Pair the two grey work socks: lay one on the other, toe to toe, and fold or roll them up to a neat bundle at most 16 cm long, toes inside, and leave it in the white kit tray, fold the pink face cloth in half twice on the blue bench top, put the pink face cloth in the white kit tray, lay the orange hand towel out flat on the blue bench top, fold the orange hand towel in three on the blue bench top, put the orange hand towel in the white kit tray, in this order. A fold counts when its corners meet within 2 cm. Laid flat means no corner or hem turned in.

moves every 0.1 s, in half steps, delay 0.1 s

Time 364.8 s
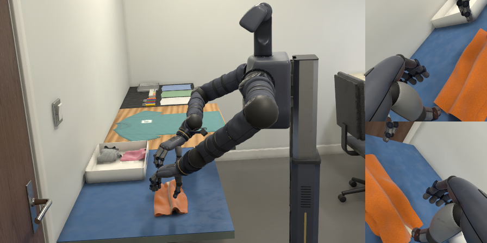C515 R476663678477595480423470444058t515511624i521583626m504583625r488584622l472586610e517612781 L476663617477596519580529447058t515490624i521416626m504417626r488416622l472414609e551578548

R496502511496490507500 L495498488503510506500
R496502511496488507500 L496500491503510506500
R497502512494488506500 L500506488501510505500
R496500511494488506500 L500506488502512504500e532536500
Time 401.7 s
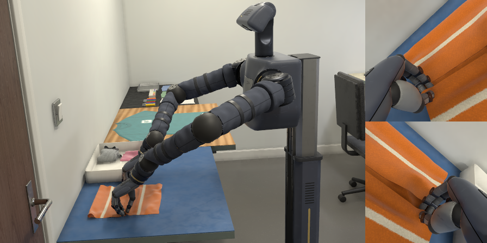C515 R438683678500600500400500498000t515542622i521556625m504555624r488553622l472555609e487603750 L436683624499600500600501495000t516460623i521446625m504445625r487448621l473447609e513595576

R499508502r500499500l500499500
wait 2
R497492501 L499492497
R497476501 L499478497
R496464500 L498464496
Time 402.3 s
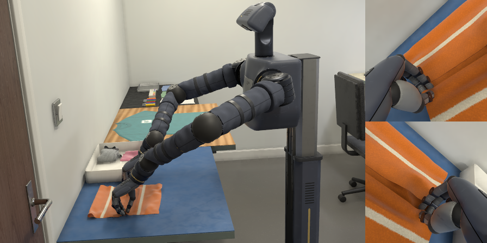C515 R438683679500600500400500498000t515543622i522556625m504555624r488552622l472554609e487602750 L436683624500600500600500495000t516460623i521446625m504445624r487449621l473447609e513594576

R497460501 L499458497498500499500m501503499
R497460501 L500460500
R496464502 L498466499
R497480501e496482500 L499480497
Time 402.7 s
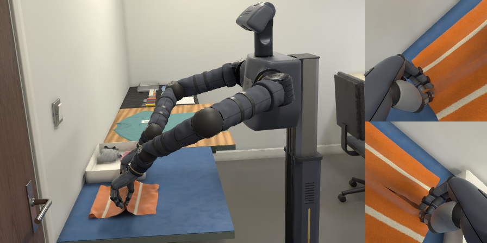C515 R437674679500600500400500498000t515543622i522556625m504555624r488552622l472554609e486597752 L436674623500600500600500495000t516460623i521446625m504445625r487449621l473447609e514589573

hold
hold
hold
hold
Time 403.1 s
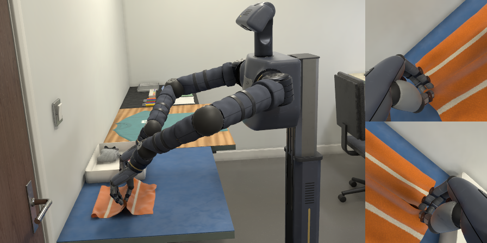C515 R437672678500600500400500498000t515543622i522556625m504555624r488552622l472554609e486596752 L436672623500600500600500495000t516459623i521445625m505446625r487449621l473447609e514588573

R501496503 L500496500
R497476501501498503500 L497476501501500503500e499482497
R493454500500498507500 L496452500501500505500
R491432499501496510500 L494432499501500510500
R490420501500496512500 L494420499500500512500
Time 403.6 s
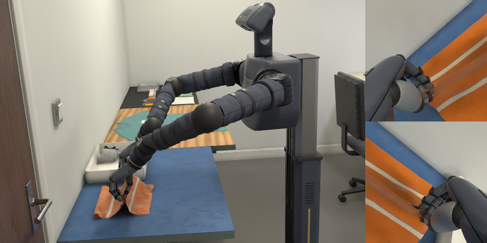C515 R435665679497600500400497497000t515543622i522556625m504555624r488552622l472554609e485592754 L435665623497600500600503495000t516459623i521445625m505446625r487449621l473447609e515583571

R488414500500496512500e498456515 L493414500500500512500
R490416501500496512500e497450512 L493414500500500512500
R488416500500496512500 L493416500500500512500e512466488
R487418499500498512500 L491418499502500513500e514462487
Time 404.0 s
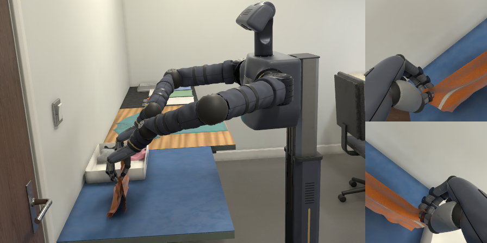C515 R433647678488599500401488493000t515543622i522556625m504555624r488552622l472554609e485582757 L433646623488599500599512496000t516459623i521445625m505446625r487449621l473447609e518576567

R484420500499498513500 L488420500502500513500
R486430501498498511500 L488430500501500510500
R484432500498500511500 L484432500501500510500
R484434500500500512500 L482436499500500512500
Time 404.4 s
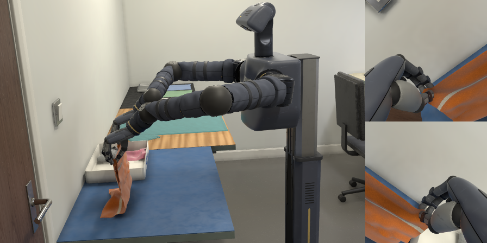C515 R429629678479598499403479492000t515543622i522556625m504555624r488552622l472554609e485575759 L430629623479598501598521496000t516459623i521445625m505446625r487449621l473447609e520570565

R484434500500500512500e502470501 L482436499500500512500
R482436499498500511500e503466502 L484434500500500512500
R482434499499500513500 L482432499500500512500
R484436500499500513500 L482436499500500512500e503478502
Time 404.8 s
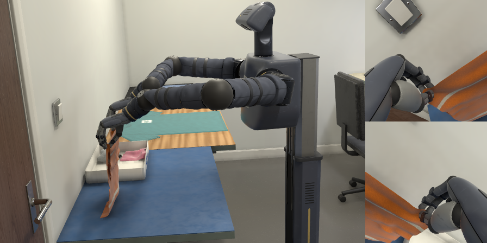C515 R425615678470595498405470493000t515543622i522556625m504555624r488552622l472554609e486568759 L426615623470595501595530496000t516459623i521445625m505445625r487449621l473447609e521565565

R484440500498500511500 L483440502500500512500e503476502
R486450501499500509500 L487452502501500510500
R493472500 L493472500
R498490499 L497490498
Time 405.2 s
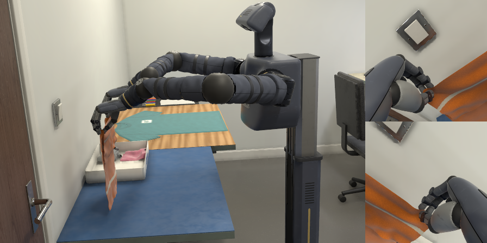C515 R421603678463593498407463493000t515543622i522556625m504555624r488552622l472554609e486564759 L422603623463593502593537496000t516459623i521445625m505445625r487449621l473447609e522562566

hold
L500500500
hold
hold
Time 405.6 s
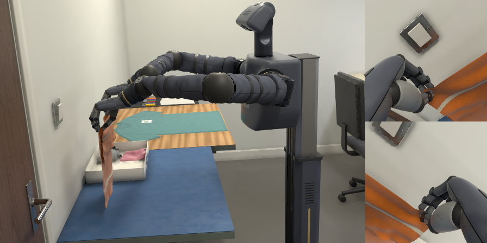C515 R421603678463593498407463493000t515543622i522556625m504555624r488552622l472554609e486564759 L422603623463593502593537496000t516459623i521445625m505445625r487449621l473447609e522562566

hold
hold
hold
hold
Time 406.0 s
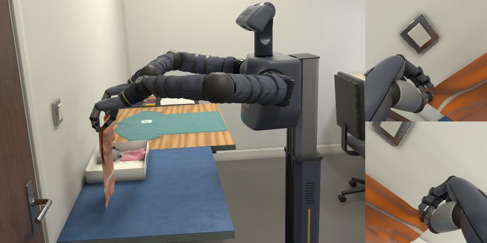C515 R421603678463593498407463493000t515543622i522556625m504555624r488552622l472554609e486564759 L422603623463593502593537496000t516459623i521445625m505445625r487449621l473447609e522562566

hold
hold
hold
hold
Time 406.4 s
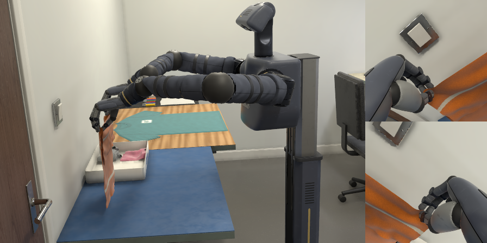C515 R421603678463593498407463493000t515543622i522556625m504555624r488552622l472554609e486564759 L422603623463593502593537496000t516459623i521445625m505445625r487449621l473447609e522562566

hold
hold
R502502501 L502502501
R503520502499500497500 L504520500499500497500
R508540502500500496500 L509540501499500495500
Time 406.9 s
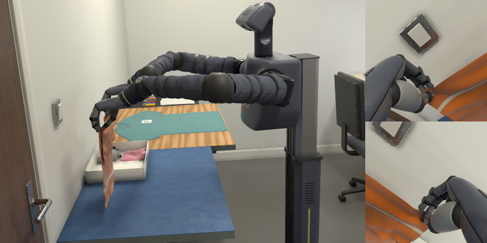C515 R421603678463593498407463493000t515543622i522556625m504555624r488552622l472554609e486565759 L422603623463593502593537496000t516459623i521445625m505445625r487449621l473447609e522562566

R509552501500500493500 L512552500499500495500
R512556503500500493500 L514556499500500493500
R524554502500500493500e500518504 L526556499500502493500e504514493
R540554503501500491500e500516507 L541552501498502492500
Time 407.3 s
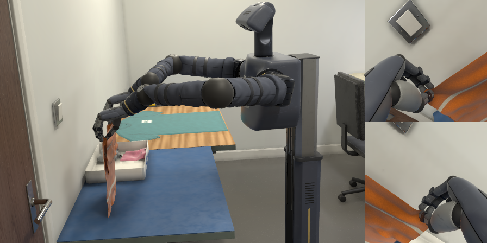C515 R424615678468595497406468493000t515543622i522556625m504555624r488552622l472554609e486571760 L425615623468595501595532496000t516459623i521445625m505445625r487449621l473447609e522567565

R554550504501500491500e501520510 L555548502499500490500
R561550503501500491500e502516508 L562550501501498491500
R562550501501500491500 L563550500501500491500
R562550501502500489500 L561550499499500490500
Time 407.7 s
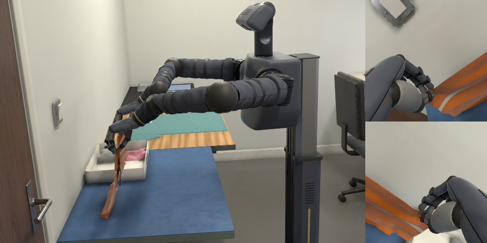C515 R436627679474597498404474493000t515543622i522556625m504555624r488552622l472554609e486575761 L438626624474597501596526496000t516459623i521445625m505445625r487449621l473447609e526571560

R562546501503500490500 L563548500499500490500
R565546503502500492500 L564548501499500490500e518512485
R566542502501500491500 L564542501500500493500e521510484
R563538502501500491500 L563536502500500493500e522512483
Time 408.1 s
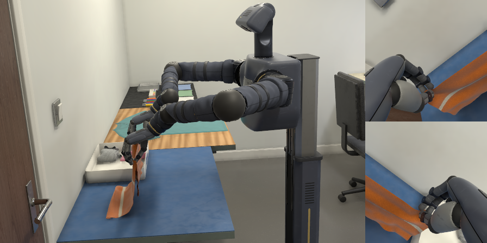C515 R451637679480598499402480492000t515543622i522556625m504555624r488552622l472554609e486579762 L452637624481598500598519495000t516459623i521445625m505446625r487449621l473447609e530574557

R563534502501500491500 L563532500501500491500e523514484
R562528501501500494500 L560526500500500493500e519510488
R563526502501500494500 L562526501500500493500e521510487
R562522501500500493500 L564524501500500493500e521508487
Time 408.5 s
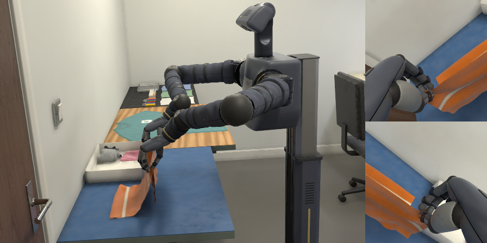C515 R465644679486599499401486492000t515543622i522556625m504555624r488552622l472554609e486583761 L466644624486599501599514495000t516459623i521445625m505446625r487449621l473447609e535577554

R563524502501500491500 L564522501500500493500
R562520501501500494500 L560520500500500493500
R557520501501500494500 L557522501500500493500
R548518501 L548516501499500495500
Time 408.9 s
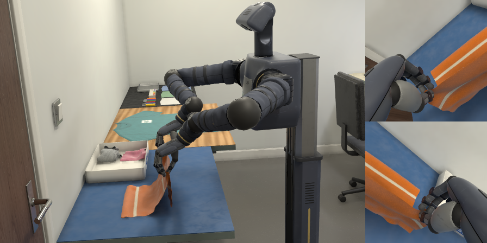C515 R479649680491600499401491492000t515543622i522556625m504555624r488552622l472554609e486589758 L480649624491600500599509496000t516459623i521445625m505446625r487449621l473447609e540580551

R530510501 L528510500
R508502502501500498500
L500500500
hold
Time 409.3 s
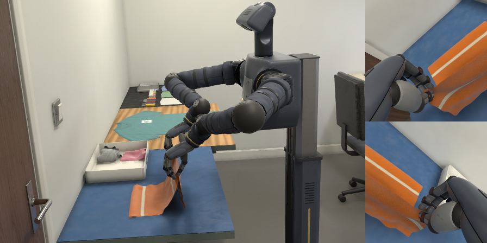C515 R484651680492600499401492493000t515543622i522556625m504555624r488552622l472554609e486590757 L485651624492600500600508496000t516459623i521445625m505446625r487449621l473447609e541581551

hold
hold
R484482500499500502500e499480502 L484482500
R465464500500500504500 L465464500500500504500
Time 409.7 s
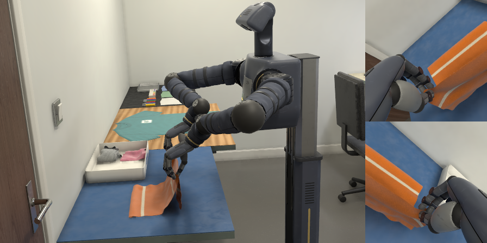C515 R483650680493600499401493492000t515543622i522556625m504555624r488552622l472554609e485589757 L485650624493600500600507496000t516459623i521445625m505446625r487449621l473447609e541580551

R452450499500500504500 L452448499500502507500
R443442499499500506500 L443440499500502507500e489466507
R438438499499498509500 L438438499500500507500
R436440499500500507500 L437440500500500507500
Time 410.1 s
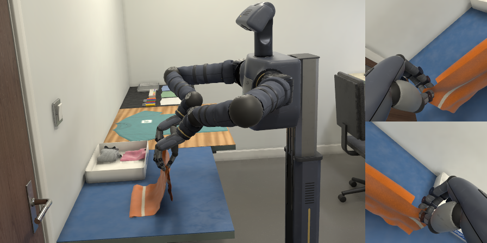C515 R472639679488599499401488492000t515543622i522556625m504555624r488552622l472554609e486580761 L473639624488599500599512495000t516459623i521445625m505446625r487449621l473447609e538573552

R434442498499500506500e505462512 L436442499500500507500
R434444498498500508500e504462509 L433444500500500507500
R433444500499500509500 L431446499500500507500
R433446500500500507500 L433446500500500507500
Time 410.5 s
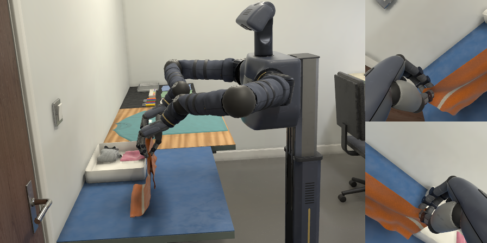C515 R457626679483598498402483492000t515543622i522556625m504555624r488552622l472554609e486573763 L458626624483599501598517495000t516459623i521445625m505446625r487449621l473447609e533568555

R431448499499500506500 L431446499502500508500i500509497
R431448499498500508500 L432448497500500507500e475478523
R434458498499500506500e501480494 L434458498500500507500e475476523
R438468499500500504500 L438468499r500501500
